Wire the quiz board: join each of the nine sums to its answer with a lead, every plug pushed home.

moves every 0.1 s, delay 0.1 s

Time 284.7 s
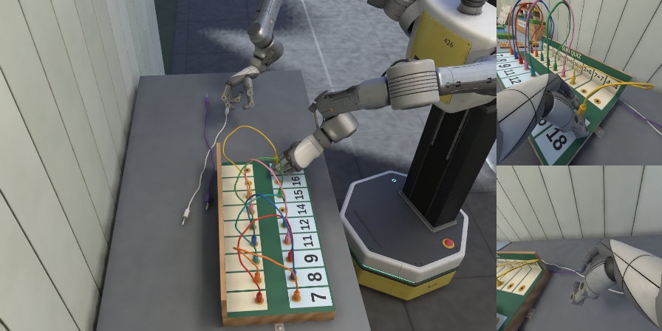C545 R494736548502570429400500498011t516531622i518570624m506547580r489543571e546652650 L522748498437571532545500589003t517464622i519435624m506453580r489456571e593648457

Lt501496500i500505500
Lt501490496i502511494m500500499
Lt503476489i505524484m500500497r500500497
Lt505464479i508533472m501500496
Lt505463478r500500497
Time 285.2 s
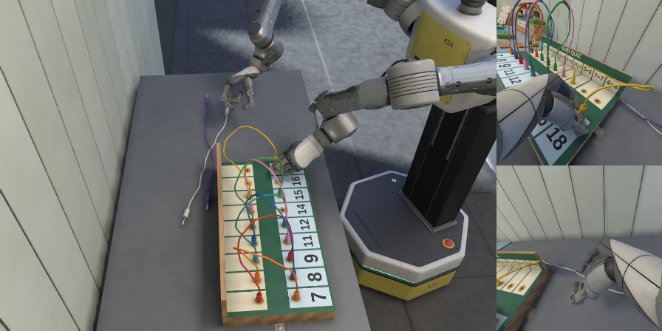C545 R494736548502570429400500498011t516531622i518570624m506547580r489543571e546652650 L522748498437571532545500589000t518462622i519438623m507453577r489456569e592648457

L501499499t505462478i508534473m500500497r500500497
L501499499500497500500t505463478m500500497r500500497
L501500499500490500500t505464478i508535472m500500497r500500497
L501501500500484500500t505464478m500500497r500499497
L501502500500481500500t505464478m500500497r500499497
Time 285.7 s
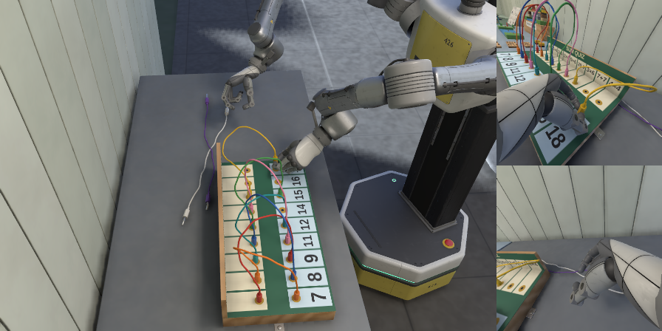C545 R494735548502570429400500498011t516531622i518570624m506547580r489543571e546652650 L522748498434571524533500594000t518461622i519437624m507453572r489456564e590650461

L501503500499481500500t505464478m500500497r500499497
L501503500499481500500t505464478m500500497
L501504500500481500500t505464478m500499498r500499498
L501504500500481500500t504464478
L500505500500481500500t504464478m500499499r500499499
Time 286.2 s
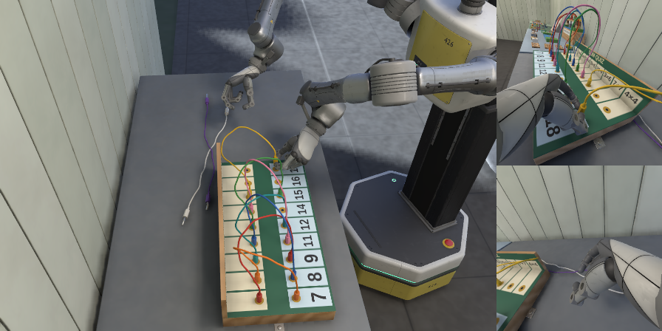C545 R494735548502570429400500498011t516531622i518570624m506547580r489543571e546652650 L522748498429571499499500600000t518461622i519437624m507452568r489454560e585656470

L500505499499481500500t505464478m500499499
L500506499499482500500t505464478
L500506499500481500500t505464478
L500507499500481500500t504464478
L499506499500481500500t505464479
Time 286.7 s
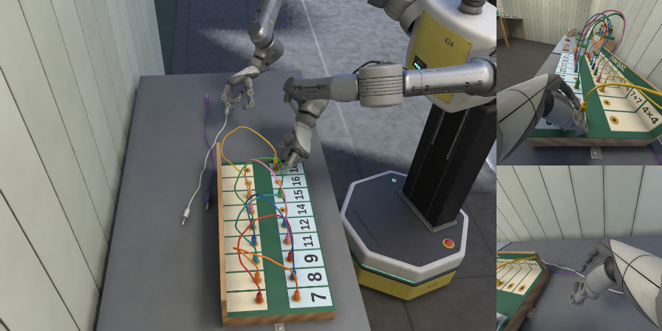C545 R494735548502570429400500498011t516531622i518570624m506547580r489543571e546652650 L523749498434570475465500594000t518461622i519437623m507451568r489454560e581664479

L499506499500481500500t505464479
L499507498500482500500t505464479
L499507498500485500500t505464478
L499510497500491499500t504464478i508535473
L500512497t504464478
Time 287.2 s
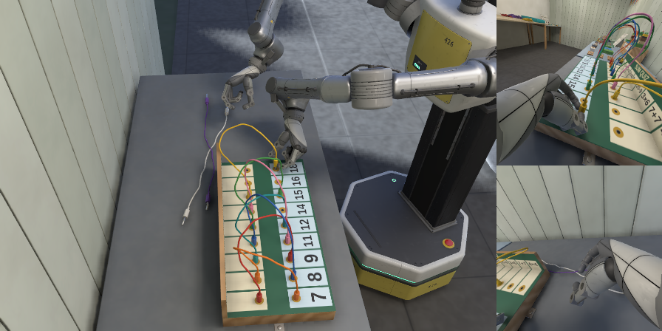C545 R494735548502570429400500498011t516531622i518570624m506547580r489543571e546652650 L523751498444571457440500580000t518460622i519437623m507451568r489454560e579672486

L500513496t504464478
L498512495t504465479
Lt504466479i508532476
Lt503472485i506526482
Lt503472485i506527482
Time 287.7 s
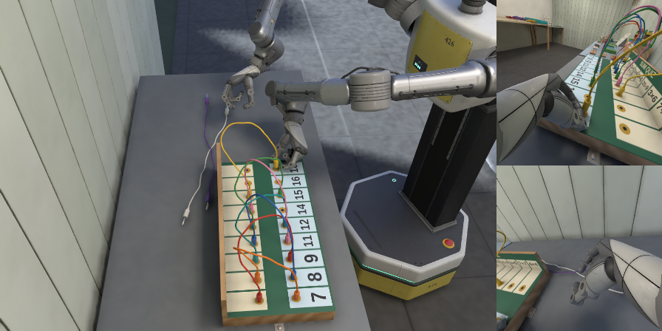C545 R494735548502570429400500498011t516531622i518570624m506547580r489543571e546652649 L524754499444571457440501580000t519454618i520444618m507451567r489454560e579674487

Lt503472485
Lt503472484i506527481
Lt503471484
Lt503471484
Lt503471484
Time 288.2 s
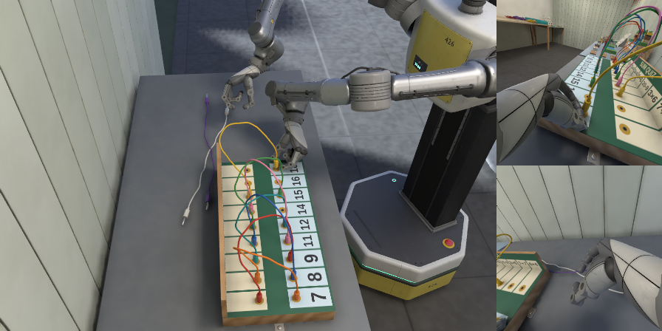C545 R494735548502570429400500498011t516531622i518570624m506547580r489543571e546652649 L524754499444571457440501580000t519454618i520444619m507451567r489454560e579674487

Lt503471484
Lt503471484
Lt503471484
L497503495t502478489i505521487m500500502r500500502
L501502498t499495498i501505498m500503504r500501504
L501501499t497512503i498489504m500500507r500502509
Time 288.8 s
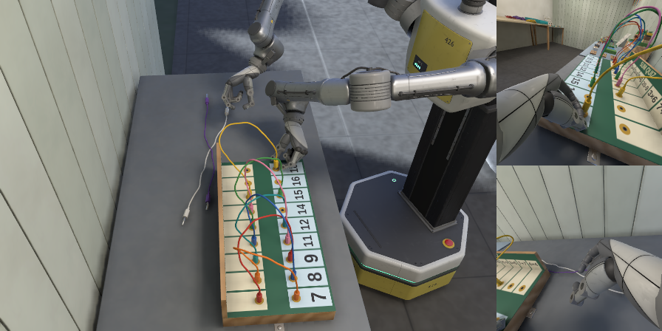C545 R494736548502570429400500498011t516531622i518570624m506547580r489543571e546652649 L524753499444571457440501580000t519454619i520444619m507452569r489454561e579674487

Lt497515503i497485504m500501510r500502507
Li498486504r500501507
Lm500500505r500500505
L501500498r500500506
L500498497r500500506
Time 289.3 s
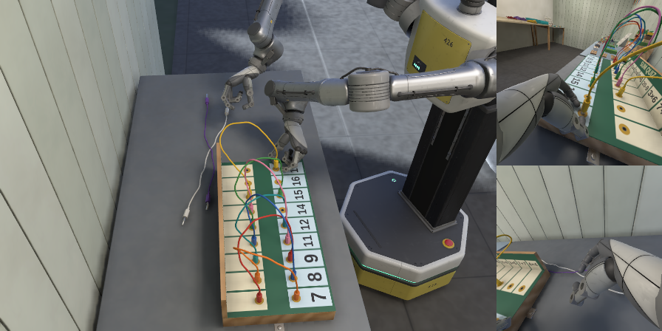C545 R494735548502570429400500498011t516531622i518570624m506547580r489543571e546652650 L524753499445571457439501579011t517469622i518429623m507453579r489457570e579674487

L499496496i500501500r500499506
L499495497
L499494497r500499499
L499494497r500500496
L500496498
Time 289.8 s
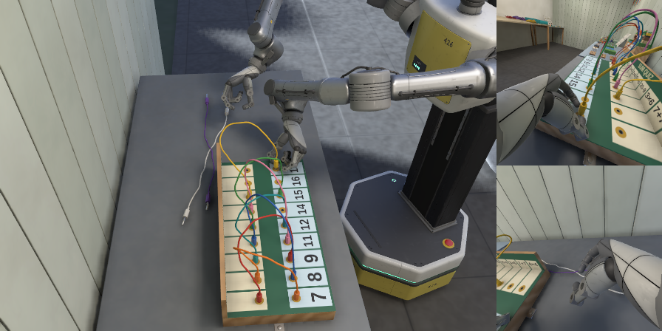C545 R494735548502570429400500498011t516531622i518570624m506547580r489543571e546651650 L523751497444571457440501580011t516469622i518430623m507453580r489456573e579672486

L501498499
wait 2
Lt500498500i500502500
Lt500496500i500504500
Li500505500
Lt501496500i501505500
Lt501496500i501505500
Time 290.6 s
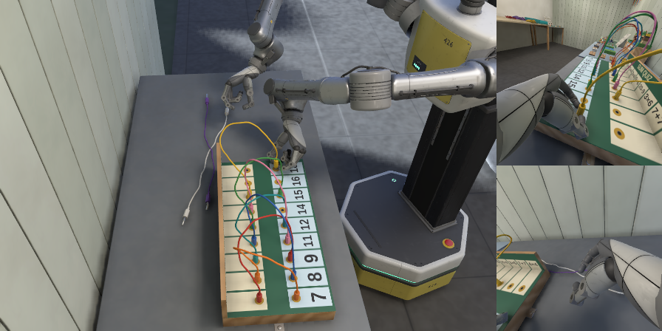C545 R494736548502570429400500498011t516531622i518570624m506547580r489543571e546652650 L523751497444571457440501580006t517466622i518434624m507453580r489457571e579672486

Lt501496500i501505500
Lt500501500i500502500
Lt501489496i502511494m500500499r500500499
L501499499t503475488i505524484m500500497r500500497
Lt505463479i508533473m500500496
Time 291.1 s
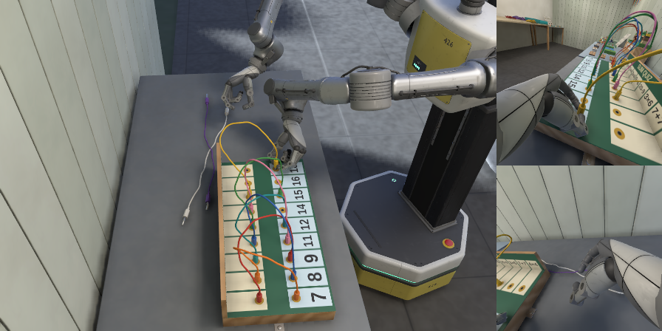C545 R494736548502570429400500498011t516531622i518570624m506547580r489543571e546652650 L523751497444571457440501580001t518463622i519439623m507453578r489457570e579672486

L501499499t505463479r500500497
L501501499t505462479m500500497r500500497
L501504499t505463479i508533474m500500497r500500497
L501507499t505463479m500500497r500500497
L501509498t505464479m500500497r500499497
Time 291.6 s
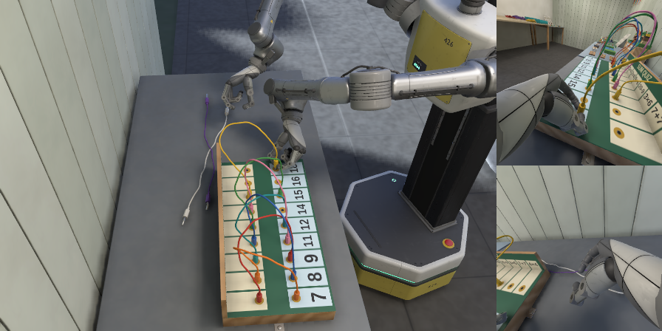C545 R494735548502570429400500498011t516531622i518570624m506547580r489543571e546651650 L522751497444570457440500580000t518461622i519437623m507453573r489457566e579672486

L501511498t505464479i508534473m500500497r500499497
L501510498t505465479i508533475m500500497r500499497
Lt505465480m500500497
L502509499t504465481i507533477m500499498r500499498
Lt504465481m500499498
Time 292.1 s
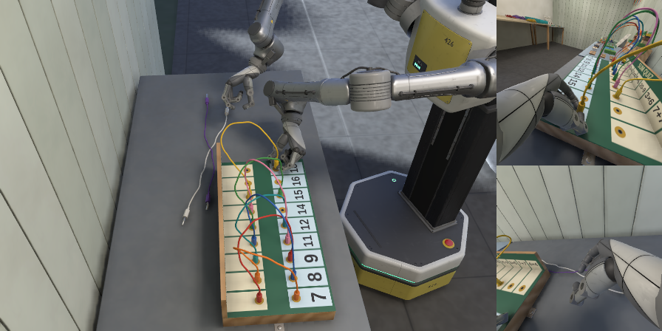C545 R494735548502570429400500498011t516531622i518570624m506547580r489543571e546652650 L522753497444570457439500580000t518460620i519438621m507452569r489455561e579673487

Lt504465481r500498499
Lt504465480
Lt504465480
L501505498t504465480
L501504499t502478490i504522488
L502501499t500496499i500505499
L502499500t500501500i500499500
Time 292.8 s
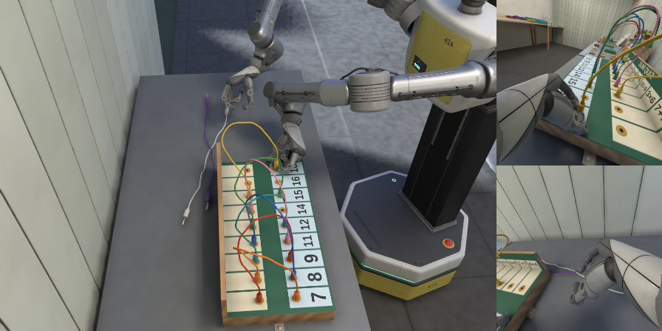C545 R494735548502570429400500498011t516531622i518570624m506547580r489543571e546652650 L522753497444571457440501580000t518461621i520438622m507452567r489453560e579674487

L502497499
L501495499
L501494499t500500499i500500499
L502493499i500499499
L502493499t500500499
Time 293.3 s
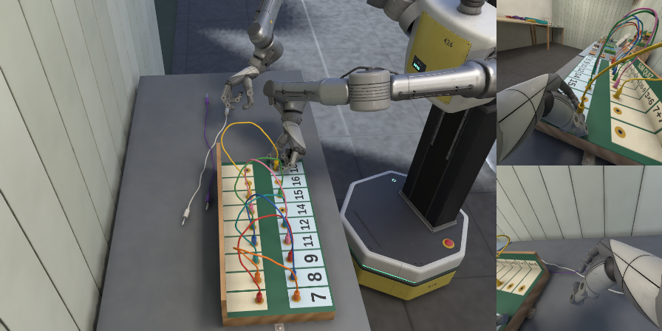C545 R494736548502570429400500498011t516531622i518570624m506547580r489543571e546651650 L522752497444571457440501580004t517464621i519436622m507452567r489453560e579672486

L501494499i500499500
hold
Li500500501
L502499500t500499500
hold
Lt499503502i499499502m499501513r500503511
Li499502502
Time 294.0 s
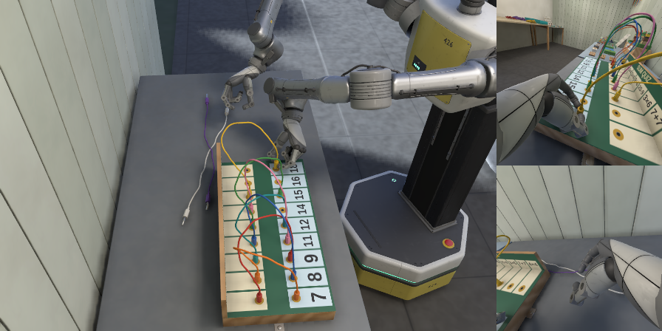C545 R494736548502570429400500498011t516531622i518570624m506547580r489543571e546651650 L523750497444571457440501580004t517464621i519435622m507452568r489453561e579671486

Li500503501
Li501505500
Lt500501500i501506500m500500501
Lt500497499i500503499
Lt501485495i502513492m500500498r500500498
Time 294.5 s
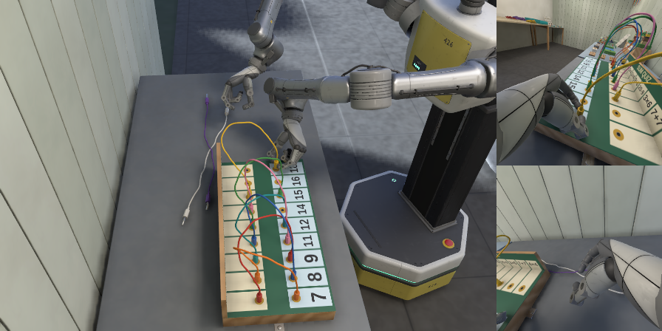C545 R494736548502570429400500498011t516531622i518570624m506547580r489543571e546652650 L523750497444571457440501580005t517467622i519438625m507453580r489456571e579671486

Lt503472488i505524483m500500496r500500497
Lt505463480i509532473r500500497
Lt504464480i508532474m500500497r500500497
L501500499t505463480i509533473m500500497r500500497
L501502499t505464480m500500497r500500497
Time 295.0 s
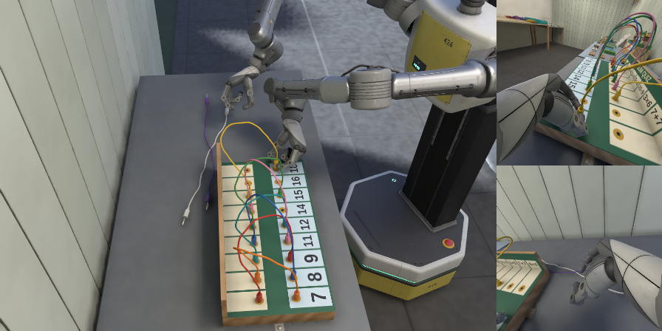C545 R494736548502570429400500498011t516531622i518570624m506547580r489543571e546652650 L522750497444571457440500580001t518463622i519439623m507453576r489456567e579671486

L501505499t504464480i508534473m500500497r500499497
L501509499t504464479m500500497r500499497
L501512498t504464479m500500497r500499497
L501513498t504465480i508535472m500500497r500499497
L501512498t505464480i508534473m500500497
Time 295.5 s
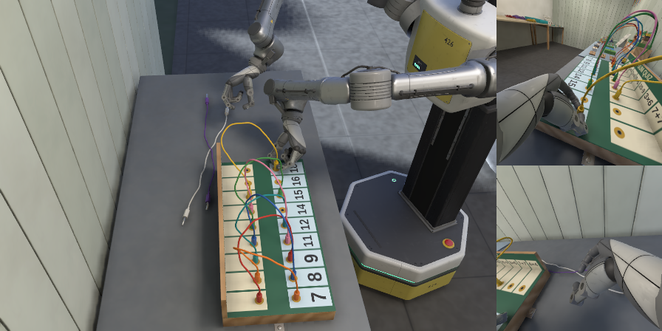C545 R494735548502570429400500498011t516531622i518570624m506547580r489543571e546652650 L522752497444570457439500580000t518462621i519438623m507453571r489455563e579673486

Lt505464480m500499498r500499498
Lt505464480m500499498r500499499
Lt505465481m500499499
Lt505465481
Lt505465481
Lt505465480
L501508498t502477490i504523487
R500500498502500501500 L502504499t500496499i500505499
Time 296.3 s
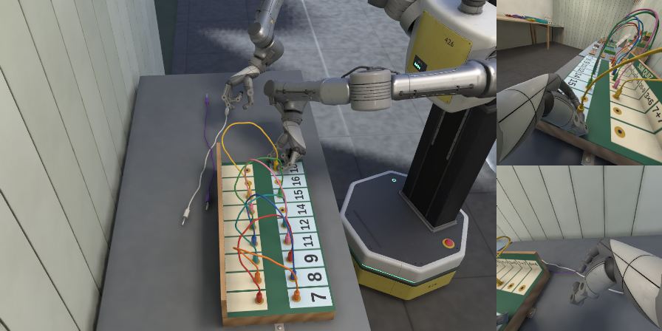C545 R494735548502570429400500498011t516531622i518570624m506547580r489543571e546652649 L522752497444570457439500580001t518462621i520437622m507452568r489454560e579673487

R500500498504499501500 L502501500t500501500i500499500
R501499498506499501500
R502498497507499502500 L503500501500501500500t500501500i500499500
R503499497509499502500 L508498505500502501500t500501500i500499500
R502499497511498503500 L515496509500503501500t500503500i500497500
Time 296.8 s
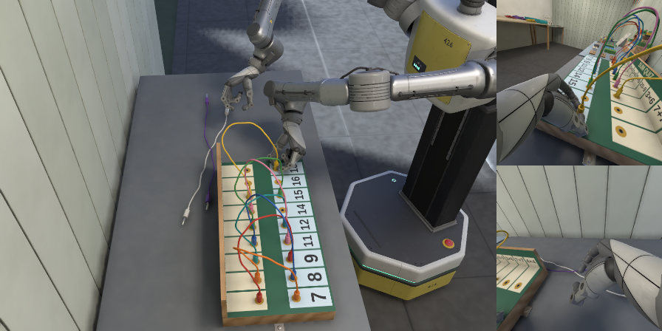C545 R494736547501577436400498496011t516531622i518570624m506547580r489543571e545646644 L523752498444571458440500580003t517463621i519436623m507452568r489454560e579672486

R502499496512498503500 L522495514500505500500i500496500m500501502r500501502
R501500497512499503500 L528493519500507499500t499503501i499496501m500501506r500502505
R501500497512499503500 L534491524499511499500t500503501i499497501m500500506r500503507e499481510
R501500496512498503500 L536489524499514498500i499498501m500500507r500502507e499475514
R501500496512498503500 L531486518498515496500m500500506r500501506
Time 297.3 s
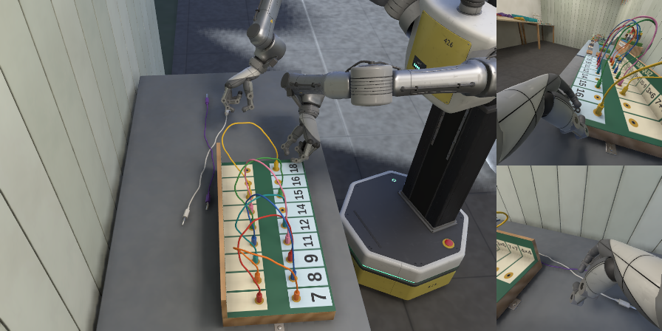C545 R493737547499589454400494492011t516531622i518570624m506547580r489543571e545636631 L537749508438571466453501588010t517467622i519431623m507452574r489456566e579663488

R501500496512498503500e499491473 L521484509497516495500m500501505
R501500496512499502500e499497480 L511483500496517494500m500500502
R502501496512499502500e497502485 L504482495495517493500m500500502e506466502
R502501496512498503500e497503485 L501481493495516492500e508462504
R501501497511498503500 L501479492494515492500
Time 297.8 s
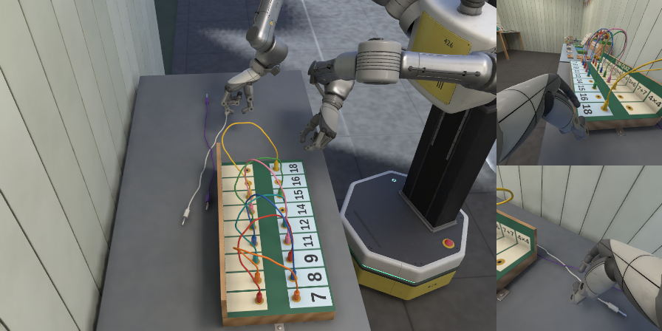C545 R493738546496597475401492488011t516531622i518570624m506547580r489543571e544633621 L544740511437575481484511598010t517468622i518430624m507453579r489457571e582646489

R502501496511498503500 L500478491494515492500
R502500495512498503500 L499475489493514491500
R501500495512498503500e498503481 L499473489492513491500
R501501496512499503500e496508485 L499471489491513491500
R501502497512499503500 L499470489490512490500
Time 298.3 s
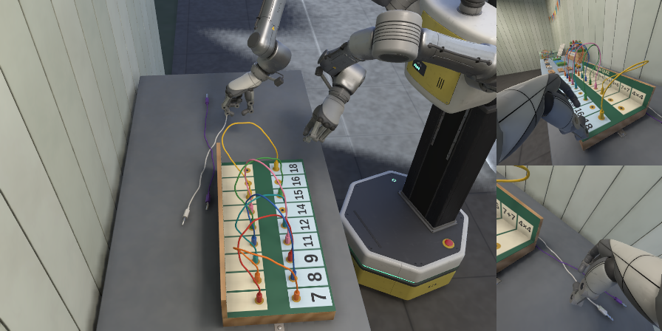C545 R493739545491600497402491482011t516531622i518570624m506547580r489543571e544633612 L544728506446583487514525596010t517468622i518430624m507453580r489457571e590629483

R502501496511498503500 L499469489490511490500
R502501496511498503500 L499469488490511490500e518476486
R501501496512499503500 L499470487490511490500e519479484
R501501496512499503500 L499474485490511490500e519480486
R502501496512498503500 L498477482489511490500e519482486
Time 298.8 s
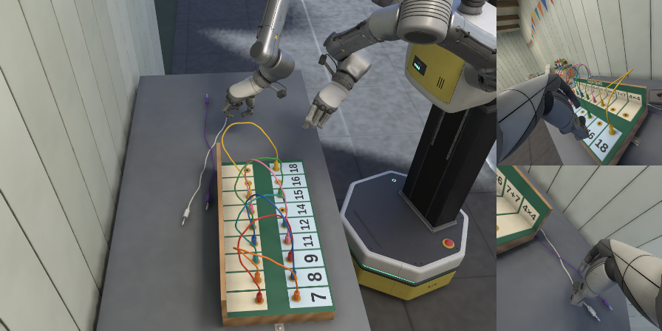C545 R493740544486597518403491478011t516531622i518570624m506547580r489543571e544633599 L543712499459589480540537584010t517468622i518430624m507453580r489457571e601615477

R502502497511498503500 L497481479489511490500e518485485
R501502497511498503500e498511484 L498486475490511489500e518488483
R501501496512498503500e496516486 L497490471490511489500
R501502497512499503500e499512482 L496492467490510488500
R501502497511499503500 L496493464490508487500
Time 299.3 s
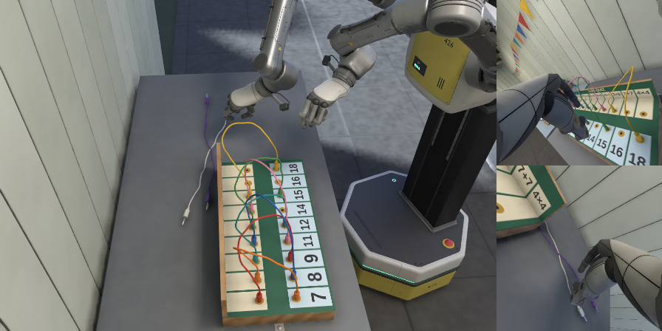C545 R493741543481590538404491472011t516531622i518570624m506547580r489543571e544636590 L541704485472591469564541565010t517468622i518430624m507453580r489457571e611608467

R502502496511498503500 L496493463491506486500
R501502497512498503500 L496493462491505485500
R501502497511498502500 L495492462491505485500
R501502498510499502500 L495492462490504485500
R501502499509499503500 L495493462490504485500
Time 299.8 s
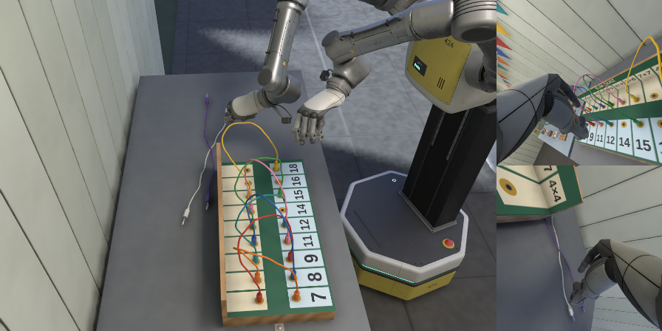C545 R492742542476579556406494468011t516531622i518570624m506547580r489543571e546640579 L539700464494589455581531550010t517468622i518430624m507453580r489457571e617607459

R501501499507499502500 L495493463491504485500e502509486
R501500499505499501500e498511495 L495493463491504485500e501514482
R501500500504499501500e496512500 L495494463491504485500
R501501500503500501500 L496494466491504486500
R500500501502500501500 L497494472492504488500e497511491
